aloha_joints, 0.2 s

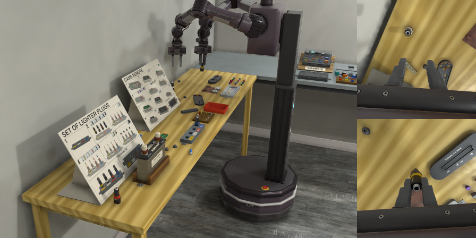R joints 107 28 -122 101 -64 10 21, 477 -124 945, 1 1 -100, -65 -76 -1, 17. L joints 111 17 -126 79 -64 25 87, 565 124 987, -1 1 -100, -90 -44 0, 36. Torso joints 780. Base. Camera -359 2368 1661, 35 -85 -40, -93 -38 1
[1.929, 0.298, -2.206, 1.373, -1.123, 0.434, 1.523, 0.33, 1.863, 0.484, -2.126, 1.755, -1.108, 0.173, 0.375, 0.15, 0.780, 0.000, 0.000, 0.000]

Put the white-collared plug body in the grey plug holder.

[1.775, 0.209, -2.203, 1.172, -1.085, 0.399, 1.443, 0.33, 1.883, 0.484, -2.139, 1.758, -1.114, 0.190, 0.295, 0.11, 0.779, 0.000, 0.000, 0.000]
